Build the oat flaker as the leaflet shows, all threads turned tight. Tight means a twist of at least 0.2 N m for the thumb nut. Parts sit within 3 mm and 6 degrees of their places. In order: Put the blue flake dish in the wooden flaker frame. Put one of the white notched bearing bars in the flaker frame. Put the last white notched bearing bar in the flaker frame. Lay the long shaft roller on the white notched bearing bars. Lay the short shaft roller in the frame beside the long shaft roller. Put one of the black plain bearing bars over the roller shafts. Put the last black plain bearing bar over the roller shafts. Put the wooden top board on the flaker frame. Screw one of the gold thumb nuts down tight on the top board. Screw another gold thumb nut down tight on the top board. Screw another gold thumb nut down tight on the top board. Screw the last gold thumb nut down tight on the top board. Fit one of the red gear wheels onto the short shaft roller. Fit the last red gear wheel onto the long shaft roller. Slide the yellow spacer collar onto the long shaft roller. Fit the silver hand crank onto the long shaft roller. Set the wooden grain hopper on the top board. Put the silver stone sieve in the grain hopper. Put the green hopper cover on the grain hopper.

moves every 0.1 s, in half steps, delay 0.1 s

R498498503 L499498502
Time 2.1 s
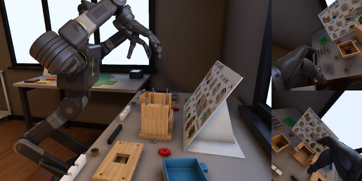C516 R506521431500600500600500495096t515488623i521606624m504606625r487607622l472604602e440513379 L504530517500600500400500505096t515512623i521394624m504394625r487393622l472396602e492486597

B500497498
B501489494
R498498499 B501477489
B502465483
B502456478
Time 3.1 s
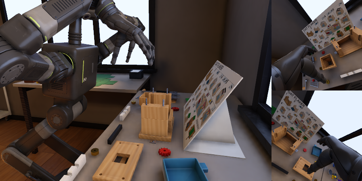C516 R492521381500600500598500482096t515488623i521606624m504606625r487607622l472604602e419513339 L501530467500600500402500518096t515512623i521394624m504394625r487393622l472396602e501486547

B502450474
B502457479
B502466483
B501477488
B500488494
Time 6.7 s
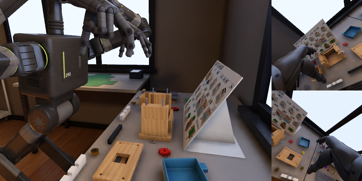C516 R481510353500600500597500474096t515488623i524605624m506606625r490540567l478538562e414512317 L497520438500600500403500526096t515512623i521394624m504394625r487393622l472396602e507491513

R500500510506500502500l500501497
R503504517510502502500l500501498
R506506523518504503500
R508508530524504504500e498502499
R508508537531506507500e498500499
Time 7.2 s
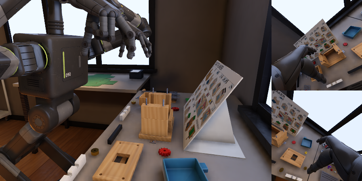C516 R482512357498599510596505473096t515488623i524605624m506606625r490540566l479539560e415513317 L497520438500600500403500526096t515512623i521394624m504394625r487393622l472396602e507491513

R509508543538508509500e500498500
R510508548543510512500e500498500
R511506554549514514500e502498501
R512502560555518519500e504502501
R511498561561522525500e504502501
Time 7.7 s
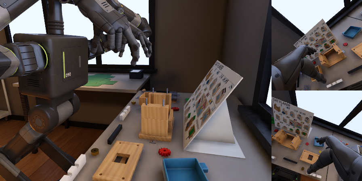C516 R484514370490588547592526469096t515488623i524605624m506606625r490540566l479539560e416512318 L497520438500600500403500526096t515512623i521394624m504394625r487393622l472396602e507492513

R514490561566526531500e504502501
R517482560570528536500e504502501
R521476558575534542500e504504501
R526466550578538549500e504504501
R533460540579540557500e504502501
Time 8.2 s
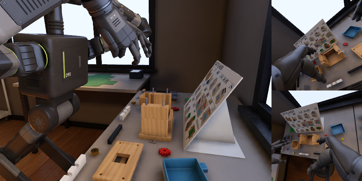C516 R489508387488540591568570478096t515488623i524605624m506606625r490540566l479539560e417513318 L497520438500600500403500526096t515512623i521394624m504394625r487393622l472396602e507492513

R543456530583542567500e504500501
R553454515584544575500e504502501
R564456498587546585500e504502501
R574460481589546589500e504504501
R582470462590544594500e504504501
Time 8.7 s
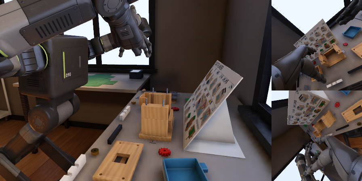C516 R505495390526469591508595530096t515488623i524605624m506606625r490540566l479539560e419513318 L497520438500600500403500526096t515512623i521394624m504394625r487393622l472396602e507491513

R589482445594542599500e504506501
R595492432600540601500e509506501
R599498427603538598500e510504502
R595504430601534589500e517500504
R587506438597530577500e518498505
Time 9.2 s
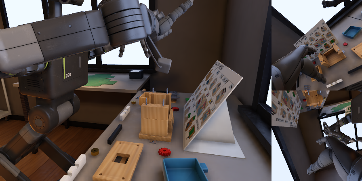C516 R532492372587464535472523593096t515488623i524605624m506606625r490540566l479539560e422514319 L497520438500600500403500526096t515512623i521394624m504394625r487393622l472396602e507491513

R582514445593528569500e524498507
R577522451589526564500e530498509
R570536458585524564500e532498510
R563552466584522565500e528502509
R554564474581522566500e529500510
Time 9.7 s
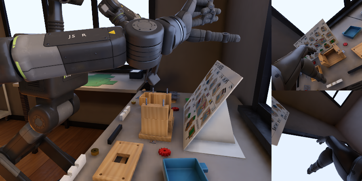C516 R553501357599513501507439579096t515488623i524605624m506606625r490540566l479539560e429513321 L497520438500600500403500526096t515512623i521394624m504394625r487393622l472396602e507491513

R545578485578522566500e531500512
R533582494575520567500
R523590502571520569500
R514586505563522568500e530502513
R504576505549520563500e528510512
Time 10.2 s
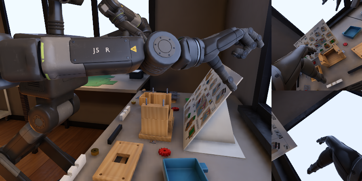C516 R562526353574566512563426522096t515488623i524605624m506606625r490540566l479539560e437512324 L497520438500600500403500526096t515512623i521394624m504394625r487393622l472396602e507491513

R493562503532518556500e522510510
R486550500517514549500e520508509
R481534496508508542500e516504509
R476530496503504538500e514506507
R474522499503502534500e513506506
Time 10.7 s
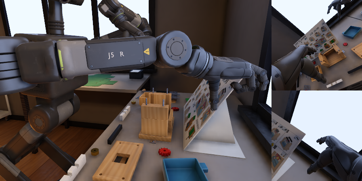C516 R559541353540589522591460498096t515488623i524605624m506606625r490540566l479539560e441514327 L497520438500600500403500526096t515512623i521394624m504394625r487393622l472396602e507491513

R473520501503502531500e513508506
R472516502502500528500e511506505
R471514504501498527500e513506506
R472512505502498526500e508506506
R477504506504498519500e507504505
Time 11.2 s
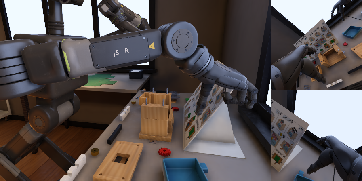C516 R551547353515596523599485498096t515488623i524605624m506606625r490540566l479539560e443516328 L497520438500600500403500526096t515512623i521394624m504394625r487393622l472396602e507491513

R478504504503496517500e507504505
R479502505501496513500e508504503
R484502506501498513500
R488502506502498508500
R492498504
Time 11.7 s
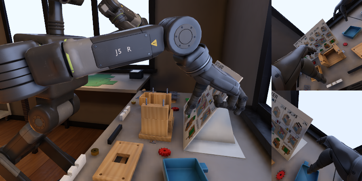C516 R545549354501597526600499500096t515488623i524605624m506606625r490540566l479539560e444516328 L497520438500600500403500526096t515512623i521394624m504394625r487393622l472396602e507491513

R496498502499500502500
hold
hold
hold
hold
hold
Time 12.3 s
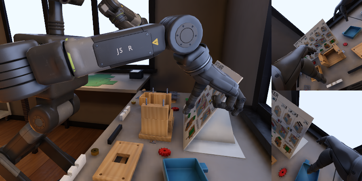C516 R545549354500597526600500500096t515488623i524605624m506606625r490540566l479539560e444516328 L497520438500600500403500526096t515512623i521394624m504394625r487393622l472396602e507491513

R497494505
hold
hold
hold
R499504502t500504501i500493501m500496500 L505504513500508500500e496498524
R498512503t500510501i500487501m500490500 L515510527500516500500e490496556
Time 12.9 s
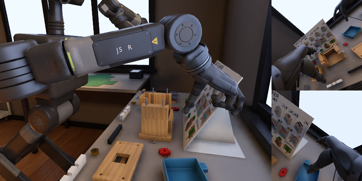C516 R545549354500597526600500500096t515489623i524604625m506606625r490540566l479539560e444516328 L497520438500600500404500528096t515512623i521394624m504394625r487393622l472396602e507491514

R498524503t500511501i500486501m500488500 L530520552500526500500e484508603
R498534503t500513500i500489500m500488500 L542528570499532502500e480534624
R498542503t500512500i500489500m500488500 L552534587499534502500
R498544503t500513500i500489500m500488500 L554536591500532500500
R497546501t500514500i500489500m500488500 L556536592500528500500
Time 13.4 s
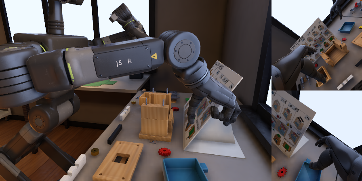C516 R544558354500597526600500500062t515508624i524583626m506586625r490540566l479539560e443520328 L508528456499600500415499552096t515512623i521394624m504394625r487393622l472396602e500502544

R497544501t500512500i500495500m500488500 L557532590500526500500
R497544501t500504500i500495500m500495500 L558532591500524500500
R497546501t500502500i500496500m501495500 L558536589501524498500
R500544500t500499500i500499500m500499500 L556540580501520498500
R500544500t500508499i499496499m500495499r500501499l500500499 L552542570500518500500
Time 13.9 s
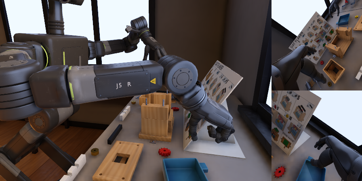C516 R544570354500597526600500500043t515517624i524575626m506575625r490540566l479539560e443525328 L523538479499600500428499569096t515512623i521394624m504394625r487393622l472396602e485515567

R498544499t500501500i500499500m500499500r500501500l500500499 L540536555500512500500
R497542501t500505499i500496499m500497499 L525524534
R497532501t500499500i500501500m500501500l500500501 L510512514
R497522501i500501500 L502502504
R498510499r500499500
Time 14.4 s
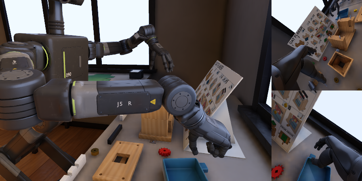C516 R544580354500597526600500500038t515521624i523573625m506573625r490541566l479539560e443530328 L530544487499600500431499573096t515512623i521394624m504394625r487393622l472396602e479518571

hold
hold
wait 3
L496496499
R498498499
hold
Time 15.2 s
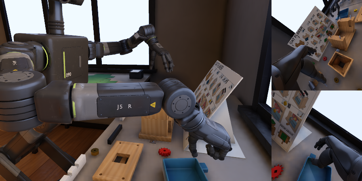C516 R544581354500597526600500500039t515520624i524574625m506574625r490540566l478539560e443530329 L530543487499600500431499573096t515512623i521394624m504394625r487393622l472396602e479517571

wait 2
R499508502
R499518502
R497528501502498501500
R497534501
R499532502501500498500
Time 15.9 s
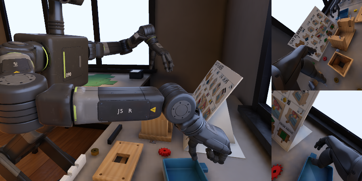C516 R544586354499596526600501501039t515520624i524574625m506574625r490540566l478539560e443533329 L530543487499600500431499573096t515512623i521394624m504394625r487393622l472396602e479517571

R498530499
R498522499
R497514501
R499506502
hold
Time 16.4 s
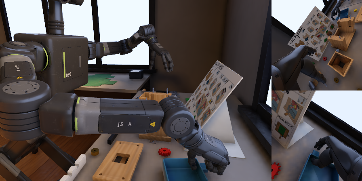C516 R544592354500596526600500501039t515520624i524574625m506574625r490540566l478539560e443536330 L530543487499600500431499573096t515512623i521394624m504394625r487393622l472396602e479517571

hold
hold
Rt500504500i500496500m500496500
hold
Ri500496500m500496500
Rt500498500i500496500m500496500
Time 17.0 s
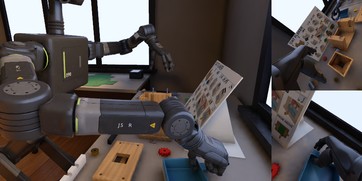C516 R544592354500596526600500501032t515523624i524570625m506570625r490540566l478539560e443536330 L530543487499600500431499573096t515512623i521394624m504394625r487393622l472396602e479517571

Ri500496500m500496500
Ri500496500m500496500
Ri500495500m500496500
Ri500495500m500496500
Ri500495500m500496500
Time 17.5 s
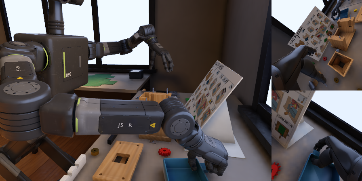C516 R545592354500596526600500500028t515521624i524563625m506564625r490540566l478539560e443536330 L530543487499600500431499573096t515512623i521394624m504394625r487393622l472396602e479517571

Ri500497500m500496500
Ri500501500m500496500
Rm500496500
Rt500501500i500499500m500501500
Rt501512498i499493498m500496498r500501499l500500499
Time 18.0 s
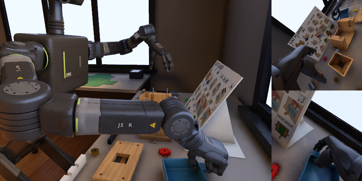C516 R545592355500596526600500501026t515520624i524563626m506560625r490540566l478539560e443536330 L530543487499600500431499573096t515512623i521394624m504394625r487393622l472396602e479517571

Rt502522495i498488497m500492496r500500497l501500497
Rt502529491i498486495m499487494
R497494501t502527492r500500497e501490498
R497486501t502528492i498486495m499486494r500500497l501500497
R496470499
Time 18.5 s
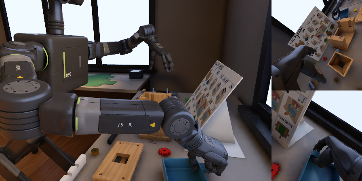C516 R544591355500596526600500500021t515524624i524559625m506559625r490540562l479539557e443534330 L530543487499600500431499573096t515512623i521394624m504394625r487393622l472396602e479517571

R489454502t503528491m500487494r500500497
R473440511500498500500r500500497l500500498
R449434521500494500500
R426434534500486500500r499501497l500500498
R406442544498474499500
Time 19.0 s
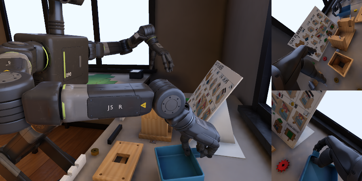C516 R535578358500596526600499505021t514523624i524558625m507559625r491540558l479539553e435529324 L530543487499600500431499573096t515512623i521394624m504394625r487393622l472396602e479517571

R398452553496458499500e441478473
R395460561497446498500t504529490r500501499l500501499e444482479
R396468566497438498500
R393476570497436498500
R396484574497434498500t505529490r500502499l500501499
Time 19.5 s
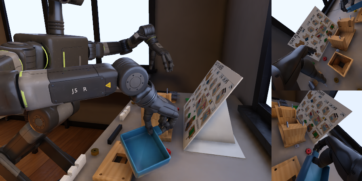C516 R508569373492597521587497548021t514523624i524558625m507559625r490541557l479540552e421525319 L530543487499600500431499573096t515512623i521394624m504394625r487393622l472396602e479518571

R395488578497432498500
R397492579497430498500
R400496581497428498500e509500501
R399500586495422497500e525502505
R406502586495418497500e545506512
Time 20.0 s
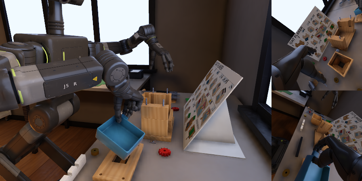C516 R482568393486599510543497590021t515523624i524559625m507559625r490543556l478541551e420526318 L530543487499600500431499573096t515512623i521394624m504394625r487393622l472396602e479518571

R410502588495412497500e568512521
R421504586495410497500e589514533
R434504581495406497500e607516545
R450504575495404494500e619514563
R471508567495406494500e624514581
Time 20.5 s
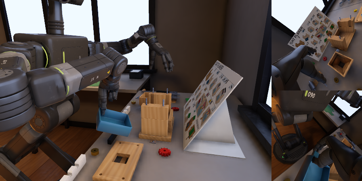C516 R463569413489599494464501593021t515523624i524559625m507559625r490543556l478541551e443529328 L530543487499600500431499573096t515512623i521394624m504394625r487393622l472396602e479518571

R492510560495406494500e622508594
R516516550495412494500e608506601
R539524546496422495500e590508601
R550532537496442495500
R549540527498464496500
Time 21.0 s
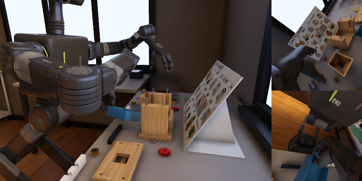C516 R469575426501599486411507545021t515523624i524559625m507559625r490543556l478541551e468532353 L530543487499600500431499573096t515512623i521394624m504394625r487393622l472396602e479518571

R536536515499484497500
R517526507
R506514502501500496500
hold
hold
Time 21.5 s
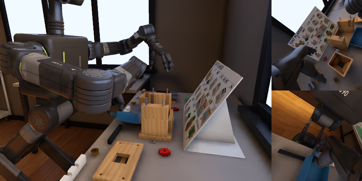C516 R474582429503599486408508538021t515524624i524559625m507560625r490543556l478541551e471535358 L529543487500600500431500573096t515512623i521394624m504394625r487393622l472396602e479518571

hold
hold
R501498503504500498500
R503502507508498496500
R505508513516494491500
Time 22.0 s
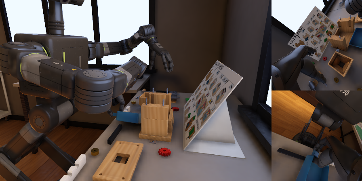C516 R475582430503599488407508537021t515524624i524559625m507560625r490543556l478541551e471536359 L530543487499600500431499573096t515512623i521394624m504394625r487393622l472396602e479518571

R507512517521492490500
R507516517522492489500
R506520516525494488500
R502520508525496488500
R502520501524498490500
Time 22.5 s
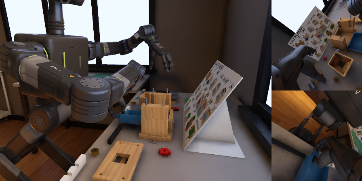C516 R477587435512599509406508532021t516524624i524560625m507560625r490543556l478541551e467542356 L530543487499600500431499573096t515512623i521394624m504394625r487393622l472396602e479518571

R501518496523498492500
R500518493522500493500e470516470
R498514492516502494500
R497508493511502495500
R497502498507500497500
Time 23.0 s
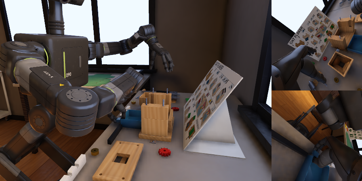C516 R477591434517596524406508533021t515524624i524559625m507560625r490543556l478541551e461546349 L530543487499600500431499573096t515512623i521394624m504394625r487393622l472396602e479518571

R497500498
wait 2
Rt503521494i498490496m499489495
R498500499t501507499i499496499m500496499
Rt500499500i500501500m500501500
Rt500499500i500502500m500502500
Rt500499500i500502500m500502500
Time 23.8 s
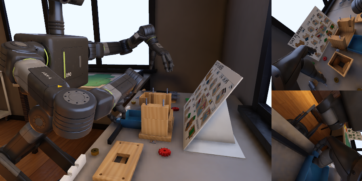C516 R477591434517595526406508533024t515522624i524560625m507561625r490543556l478541551e460546349 L530543487499600500431499573096t515512623i521394624m504394625r487393622l472396602e479518571

R498500499t500499500i500503500m500502500
Rt500496500i500507500m500507500r500499501l500499501
Rt500494500i500512500m500512500r500497503l501498503
Rt500496500r500498506l501498505
Rt500501500r500499504
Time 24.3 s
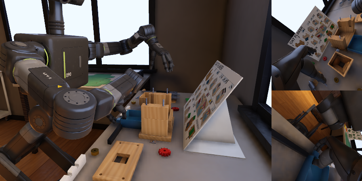C516 R477592434517595525406508533038t515517624i524570625m507571625r490541558l478540553e460547349 L530543487499600500431499573096t515512623i521394624m504394625r487393622l472396602e479518571

R498496499m499501500r500500503
R498488499r500500502l500500502
R498476499
R499456494r500500502l500500502
R499438484500504500500r500500502
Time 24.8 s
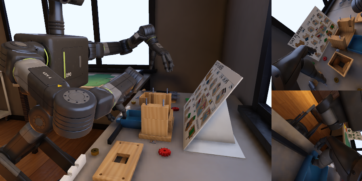C516 R477589434517595525406508533040t515519624i524574625m506574625r490540563l479539557e461545348 L530543487499600500431499573096t515512623i521394624m504394625r487393622l472396602e479518571

R502426462501518503500r500500502l500500502
R505424440501534506500r500500502
R513426419503556509500e435460426
R519432406505574511500e412458417
R523438399505584513500e399462421
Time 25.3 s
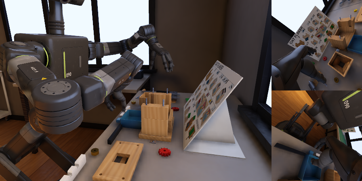C516 R479570420519596521420503560040t515519624i524574625m506574625r490540566l478539559e448535333 L530543487499600500431500573096t515512623i521394624m504394625r487393622l472396602e479517571

R526444399504588515500e397466431
R532446398504592515500e399464445
R534448402505592513500
R533450403505592513500
R529454408503592514500
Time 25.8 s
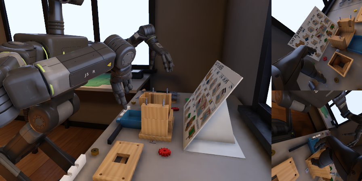C516 R488556394519598509488493599040t515519624i524574625m506574625r490540566l478539559e423526319 L530543487499600500431499573096t515512623i521394624m504394625r487393622l472396602e479517571

R529456416503590514500
R527458422504592515500
R523464431505592513500
R520468443504590512500
R515474454503588514500e487476498
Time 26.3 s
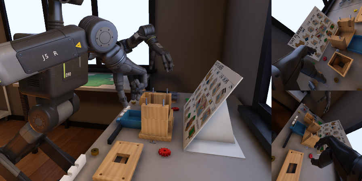C516 R495546373510600501565493576040t515519624i524574625m506574625r490540566l478539559e411520317 L530543487499600500431499573096t515512623i521394624m504394625r487393622l472396602e479517571

R511480464504582512500
R507488476503562509500
R504494488503540507500
R501498496501520503500
hold
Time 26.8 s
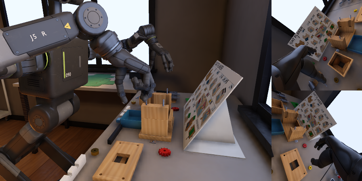C516 R497543366501600500595499530040t515519624i524574625m506574625r490540566l478539559e411517317 L529543487499600500431499573096t515512623i521394624m504394625r487393622l472396602e479518571

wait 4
R499500502
hold
hold
hold
R500498500 L500498500
R503498499 L503498499 B498500500
R507498497 L507498497 B496500500
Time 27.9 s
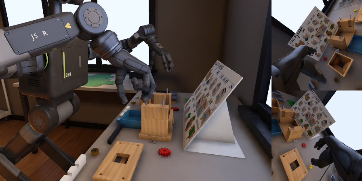C516 R497543366501600500596499529040t515519624i524574625m506574625r490540566l478539559e411518317 L530543487499600500431499573096t515512623i521394624m504394625r487393622l472396602e479518571

R507498497 L507498497 B495500500
R509498497 L509498497 B493500500
R513498495 L515498496 B491501500
R516498494 L517498493 B490501500
R519498494 L519498494 B489501500
